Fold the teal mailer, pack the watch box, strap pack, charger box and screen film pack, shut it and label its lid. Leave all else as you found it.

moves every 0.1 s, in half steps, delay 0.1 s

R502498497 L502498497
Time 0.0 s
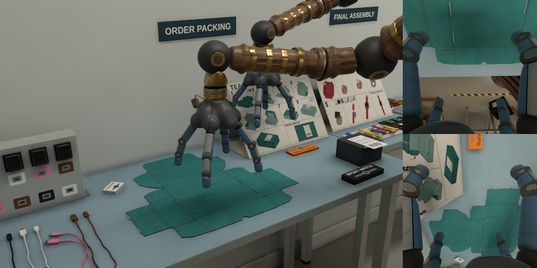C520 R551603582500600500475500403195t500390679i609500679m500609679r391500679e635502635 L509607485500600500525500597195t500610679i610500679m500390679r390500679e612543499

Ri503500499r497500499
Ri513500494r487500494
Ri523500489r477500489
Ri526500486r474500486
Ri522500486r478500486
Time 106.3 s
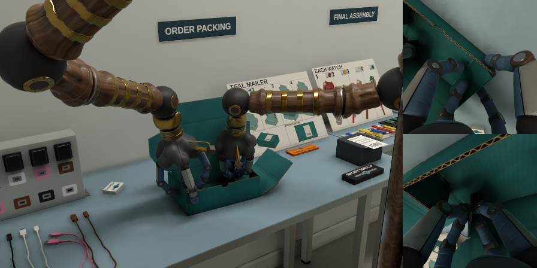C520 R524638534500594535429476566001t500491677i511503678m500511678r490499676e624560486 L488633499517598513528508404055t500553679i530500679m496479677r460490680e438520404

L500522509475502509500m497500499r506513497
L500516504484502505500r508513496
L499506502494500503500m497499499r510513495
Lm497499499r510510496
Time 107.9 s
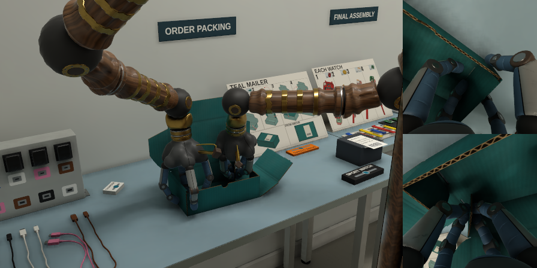C520 R524638534500594534428476566001t500491677i511503678m500511678r490499676e624560486 L488640500508599493527491404054t500553680i530500679m498480672r462491679e446520421

Li492500500r508510501
L497504501i492500499r507501499
Li492500499m496498501r506496498
Li492500499r506495498
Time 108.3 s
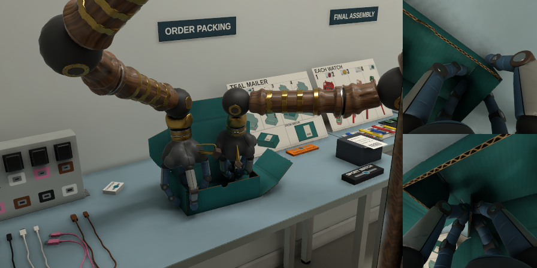C520 R524638534500594534428476566001t500491677i511503678m500511678r490499676e624560486 L488640500508599493527491404054t500554680i519500679m498480672r464499682e446520421

hold
hold
hold
L497504498504514500500
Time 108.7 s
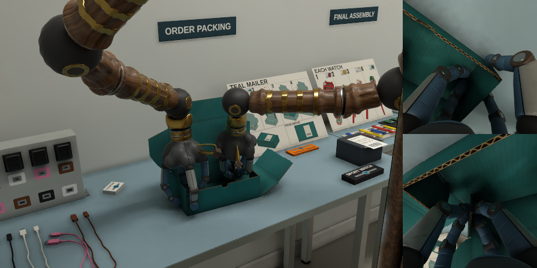C520 R524638534500594534428476566001t500491677i511503678m500511678r490499676e624560486 L488640500508599493528491404054t500553679i514500678m498480672r464498682e446520421

L498504495508528502500
L497504494508534502500e490488497
L497504494508534502500
L497504494508534502500i496500500m497501499
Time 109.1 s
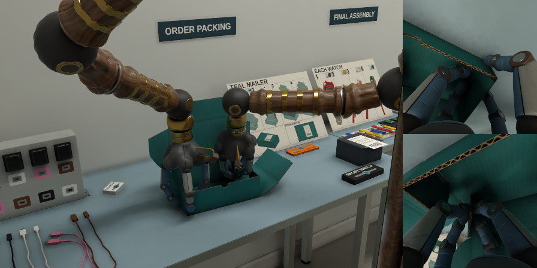C520 R524638534500594534428476566001t500491677i511503678m500511678r490499676e624560486 L488641499506600497509496400054t500552679i513500678m497478673r464499682e445519420

L494504494508534502500m497501498
L492504498508534502500m497503497r504495499e492486502
L491502504508536502500
L488500514507532504500m497503497r502494500
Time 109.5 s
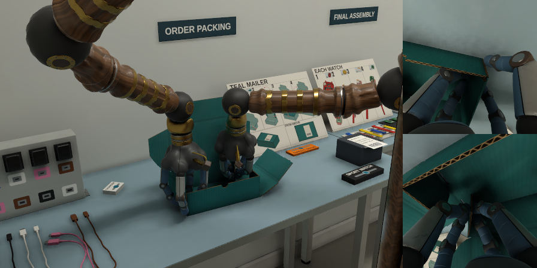C520 R524638534500594534429476566001t500491677i511503678m500511678r490499676e624560486 L487641498504600501484502401054t500551679i512500679m496477672r466499682e442516419

L485500519507526504500i495501499m498501498r503493499
L486502522505520503500i496501499
L489502519503512502500i493502497
L493502512i490502494
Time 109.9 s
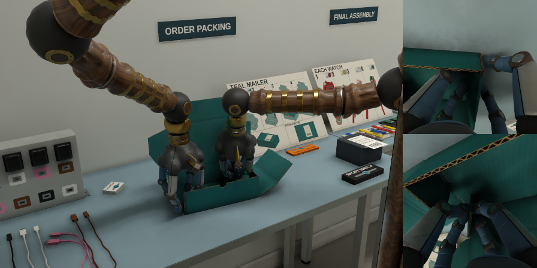C520 R524638534500594534429476566001t500491677i511503678m500511678r490499676e624560486 L484641501502600504467505406050t500549679i513499681m495479670r465500682e442514421

Li488502493
L500500504502502501500i487503493
Li486503492
hold
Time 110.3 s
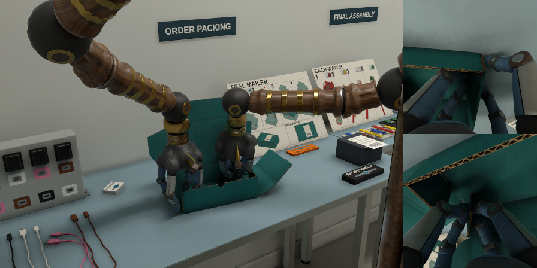C520 R524638534500594534429476566001t500491677i511503678m500511678r490499676e624560486 L483642502502600505467505406050t500549679i510500679m494479670r464500682e442514421

L502500501t500483501i499501499
Li499501499
Lt500486500
Lt500483496i496503498
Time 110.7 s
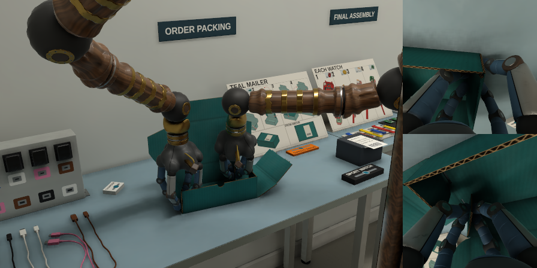C520 R524638534500594534429476566001t500491677i511503678m500511678r489499676e624560486 L483641502502600505466505406042t500539681i512498680m495478670r464498682e442514421

Lt500477492i494505496m499501499
Lt500473489i493507496
hold
Lt500495497i498504500
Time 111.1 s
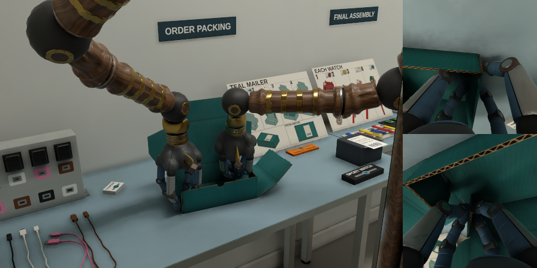C520 R524638534501594534429476566001t500491677i511503678m500511678r489499676e624560486 L483642502502600504466504406038t500535681i511497679m495477670r465496682e442514421

Lt500494495i496507499
Lt500492492i494510498
Lt500487491i492511496
Lt500483490i492511495
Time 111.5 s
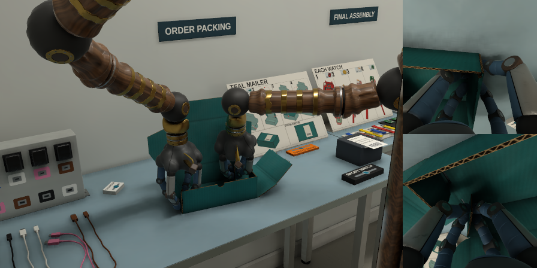C520 R524638534501594534429476566001t500491677i511503678m500511678r489499676e624560486 L483642502502600505466505406039t500537679i511499680m494479670r466498682e442514421

Lt500479491i491511494
hold
L507498504498502499500t500503501i498500499m506487509r507502497
L504498505492506498500m506488509
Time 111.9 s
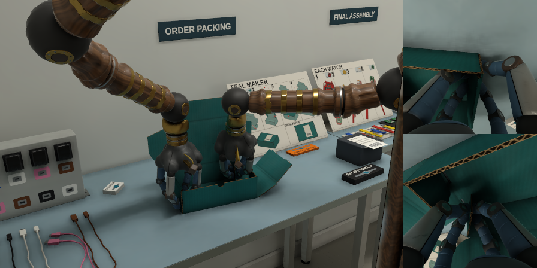C520 R524638534501594534429476566001t500491677i511503678m500511678r489499676e624560486 L482642502502600505466505406037t500535678i510500680m494479670r466497682e442514421

L502498505486508497500
L497500505482510495500m502499503
L495502504484508496500m501503501r506499498
L495502502489504499500r505498498
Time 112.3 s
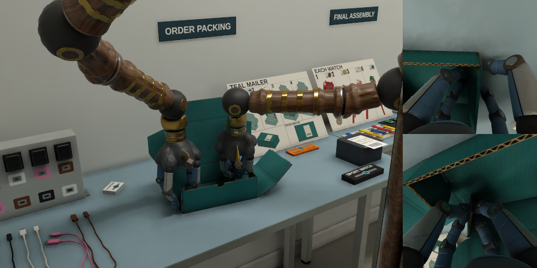C520 R524638534500594534429476566001t500491677i511503678m500511678r490499676e624560486 L482642503505600494460497408052t500539679i513499681m500468679r468502680e445513426

L496500500494502499500i496501498m500505500
L496500500496502500500m500505500
L496500500495500502500m500505500
L497500498m500506500e508496514
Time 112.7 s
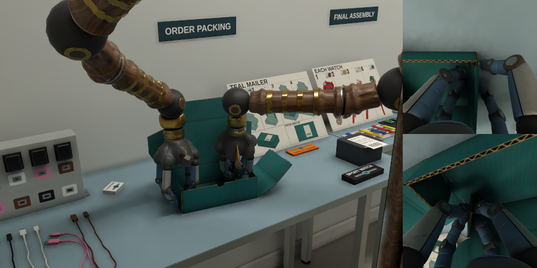C520 R524638534500594534429476566001t500491677i511503678m500511678r490499676e624560486 L482642503505599489459492409046t500539679i514498681m500473679r469501680e447514429

L495500497m500506500r502499499
L492500498m500506500
Lm500506499
L492500498m500506499
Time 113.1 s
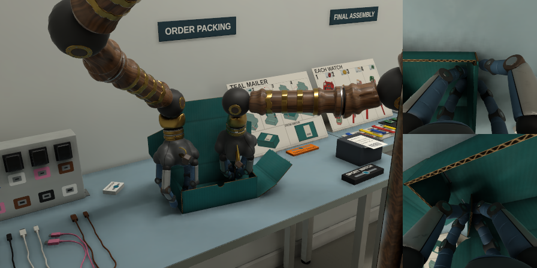C520 R524638534500594534429476566001t500491677i511503678m500511678r490499676e624560485 L481642503505599488459491409040t500539679i515497682m500480679r470500679e448513430

Lt500498499i491503495m500504498r504500498
Lt500485494i472503483m500522487r522500489
L495502497t500473487i457503467m500537473r537500477
L495504497t500470483i451503457m499541465r543499469
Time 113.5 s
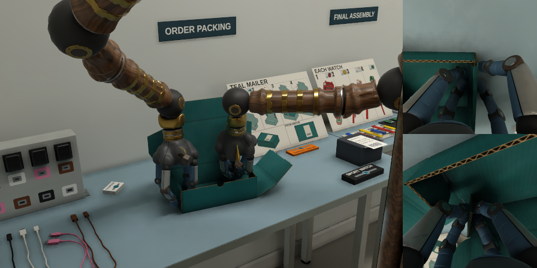C520 R524638534500594534429476566001t500491677i511503678m500511678r489499676e624560485 L481642503505599488459491409024t500530675i511498680m501486677r475502677e448513430

L496506495t500480488m500537469r538497472
L499504497t500484491i456499460m502535470r532494477
L499504497t500485491i457499461
Lr531492477
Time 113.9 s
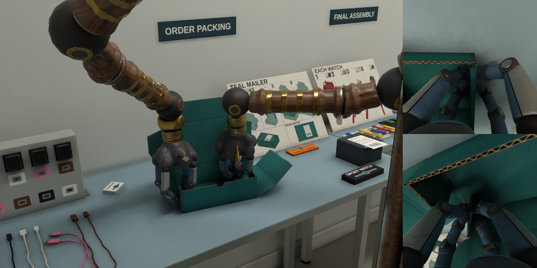C520 R524638534500594534429476566001t500491677i511503678m500511678r489499676e624560485 L480643502505599488459491409014t500523672i508500678m499490674r483505673e448514430

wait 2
L504504493500498500500t500486492i458499463m503533473r529491479
L507502488500494500500t500488493i460499465m504531475r527491481
L515502481500490500500t500490494i461499467m504529476r525491483
L520500477499488502500t500491495i462499469m504528478r524491484
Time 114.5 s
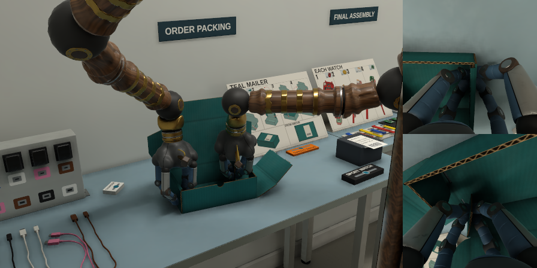C520 R524638534500594534429476566001t500491677i511503678m500511678r490499676e624560486 L481643502506599488461492408014t500523672i508499678m499490675r483505673e448514429

L523500474499486502500t500492496i463499470r523490485
L523500474500486500500m504527479r522490486
L525500475500486500500t500493496i464499471m505527479e494502490
L524500477500486500500r521490486
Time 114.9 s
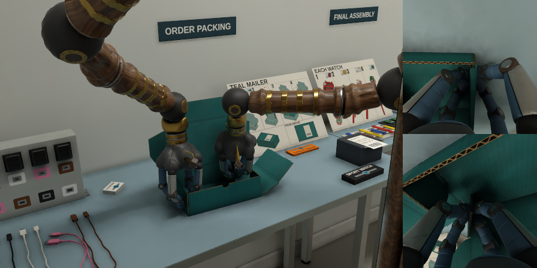C520 R524638534500594535428476566001t500491677i511503678m500511678r490499676e624560485 L485643498507599489469491405014t500523672i508499678m499489675r482504674e446515426

L520500481500488500500t500493497r521490487
L515500485499492502500t500494497m501526481r522490486
L509500489499496502500r521490486
L504500493m501527480r521489486
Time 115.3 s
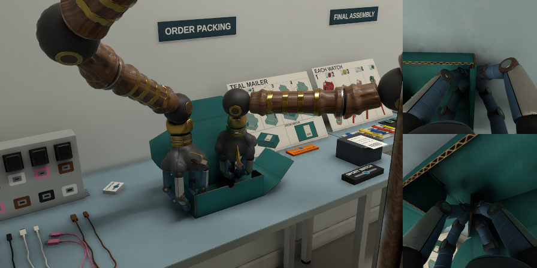C520 R524638534500594535428475565001t500491677i511503678m501511678r490499676e625561485 L489643494507599490478491403014t500523672i508499678m499489675r482504674e445515424

Lm501526480
hold
Lt500501505i488500491m500504496r498498498
Lt500496504i506500501m500494501r494500500
Lt500493502m500494500r494500500
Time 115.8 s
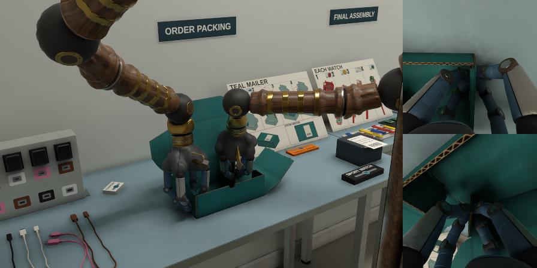C520 R524638534500594535428475565001t500491677i511503678m501511678r490499676e625561485 L489643494507599490478491403017t500523675i509498678m499487675r480504674e445515424

Lt500496503i506502501m500494500r494501500
Lt500503505i506504501m499494500r494500500
Lt500509505i506505501m498494500r494500500
Lt500513502i506506500m497494499r495500499
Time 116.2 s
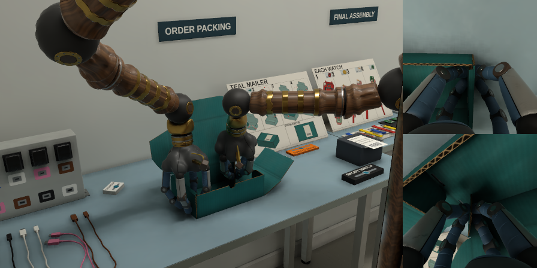C520 R524638534500594535428475565001t500491677i511503678m501511678r490499676e625560485 L489643493507599489478491403024t500523681i517498679m500480675r473504673e445515424

Lt500503497i506500500m500494499
Li506498500m500494499
Li506496500
Li506497499m500496499
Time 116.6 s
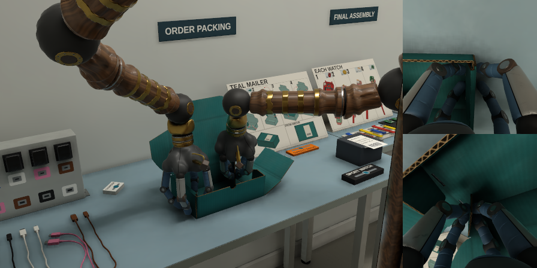C520 R524638534500594535428475565001t500491677i511503678m501511678r490499676e625561485 L489643494507599489478491403036t500528679i524498680m499473674r470504673e445515424

Lt500499500i506499500m500496499
Li501501499m499496499
Li499502500m498498500
Li497502499m497501500
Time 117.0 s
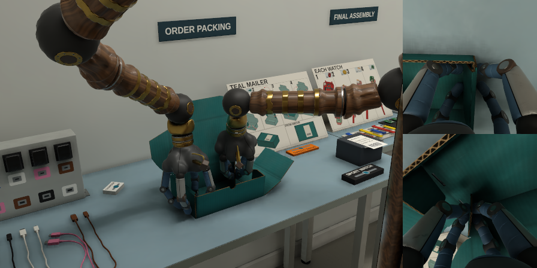C520 R524638534500594535428475565001t500491677i511503678m501511678r490499676e625561485 L489643493507599490478491403039t500527679i528497679m500469673r469504673e445515424

Lm496504501
L497496505503500502500i496502500m496506501
L493494512509500505500i497502500m497506501
L492492514510502506500i499500500m499507500
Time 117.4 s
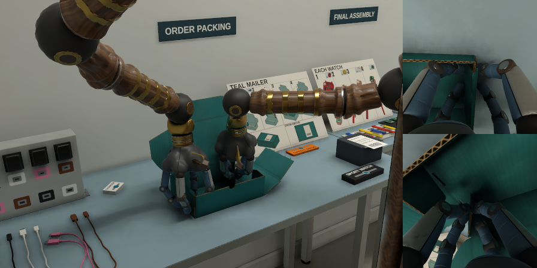C520 R524638534500594535428475565001t500491677i511503678m501511678r490499676e625561485 L488642495505600492478494403037t500528679i525499679m497472675r469504673e444515423

L492490514510502506500m501506498
L491490516511502509500t500496498i501499500m503503497
L494492515510502508500t500494497m503496498e496490503
L497494510507500504500t500492496m502494499e498492503
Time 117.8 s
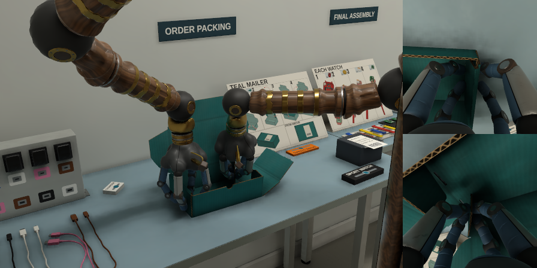C520 R524638534500594535428475565001t500491677i511503678m500511678r490499676e625561485 L486641498500600499476499403033t500529679i525499678m500476673r469504673e443513423

Lt500491496m499494499
hold
hold
Lt500501500i500502500m500490507r491496506
L504498500m500492507r493496506
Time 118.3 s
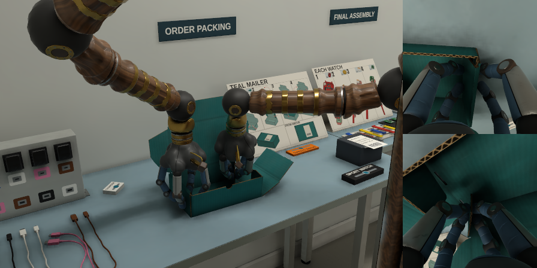C520 R524638534500594535428476565001t500491677i511503678m500511678r490499676e625560485 L485641498499600501476501403038t500527679i526498679m500470672r469504673e442512423

hold
L503500499m500501502r501499502
Lm500504500r503500500
Lm500505500r504500500
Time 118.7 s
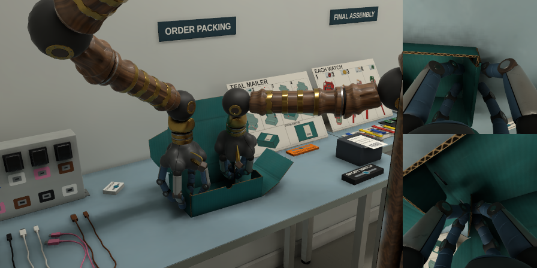C520 R524638534500594535428476565001t500491677i511503678m500511678r490499676e625560485 L485641499500600502476501403048t500530679i526499679m500462679r463500679e442512423

Lm500505500r505500500
Lm500504500
Lm500505500r505500500
Lm500505500r505500500
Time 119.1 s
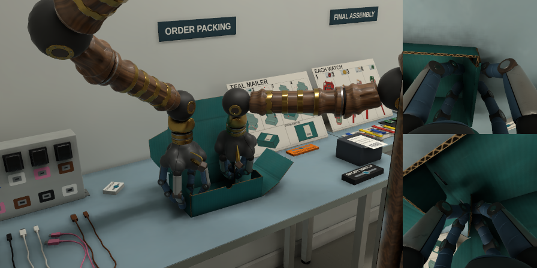C520 R524638534500594535428476565001t500491677i511503678m500511678r490499676e625560485 L485641499500600501476501403042t500530679i526499679m500469679r469500679e442512423

L503504499m500505500r505500500
L503508499m500501500r505500500
L503512499m500499500r505500500
L503512499r505500500
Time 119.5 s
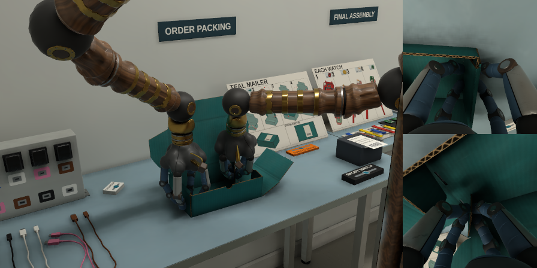C520 R524638534500594535428476565001t500491677i511503678m500511678r490499676e625560485 L485642499500600501476501403039t500529679i526499679m501471679r473500679e443513423

L503512499t500488494i483501491m499518491r516499491
L503514499t500476487i467501480m499536479r531499480
L504512500t500468479i458500468m500545468r542499467
L508508502t500473483i470501478m499530479r537499472
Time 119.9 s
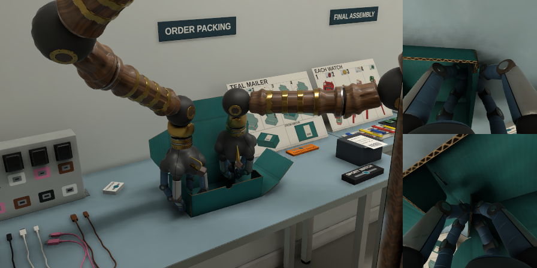C520 R524638534500594535428476565001t500491677i511503678m500511678r490499676e625560485 L484644498499600501476501403015t500521675i512499672m501487671r483502674e443514423

Lt500476484i474501481m498524483r533497475
Li474502480r531495476
Lm497523483
Li474503480
Lt500496502i496501496m499502497r509498492
Lt500499504i508500500m499492500r492498500
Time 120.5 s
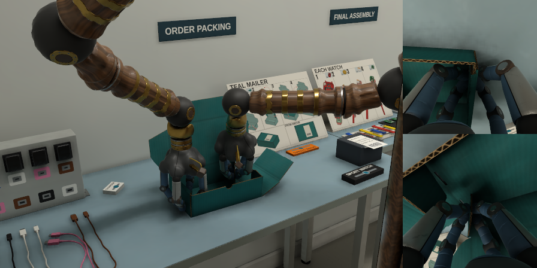C520 R524638534500594535428476565001t500491677i511503678m500511678r490499676e625560485 L484645498499600501476501403013t500520674i512499671m502488671r485504673e444515422

Lt500496503
Lt500498504i509501501m498492500r492497500
Lt500500503i512502503m497490501r492497499
Li512503505m496489502r493500500
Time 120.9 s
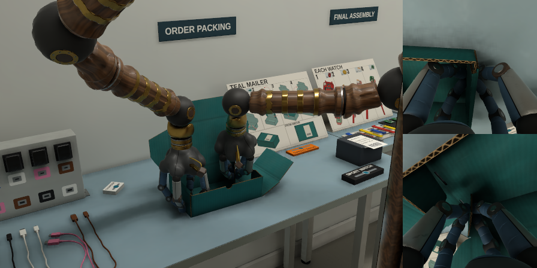C520 R524638534500594535428476565001t500491677i511503678m500511678r490499676e625560485 L484644498499600501476500403022t500521681i521499672m502479671r478502672e444515423

Lt500502498i503501503m496488504r497501500
hold
hold
Lt500499498i489498497m503510499r501501501
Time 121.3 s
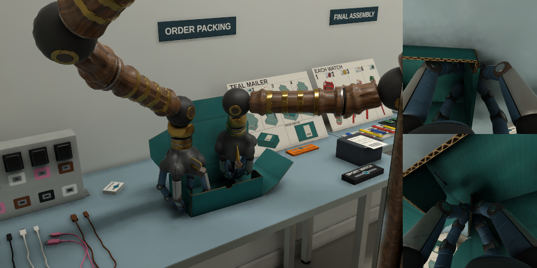C520 R524638534500594535428476565001t500491677i511503678m500511678r490499676e625560485 L484645498499600501476501403037t500523680i527500676m498467674r473502672e444515423

Lt500497497i488497496
Lt500496497i487497496
Lt500495498i487498495m501504499
Lt500494499i490501496
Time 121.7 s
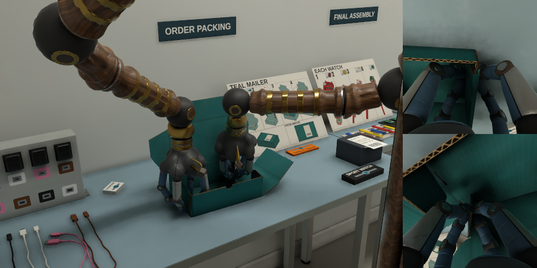C520 R524638534500594535428476565001t500491677i511503678m500511678r490499676e625560485 L485645498499600501476501403027t500523678i518497674m502477673r474503673e444515423

Li494504496
hold
hold
hold
Le505512496
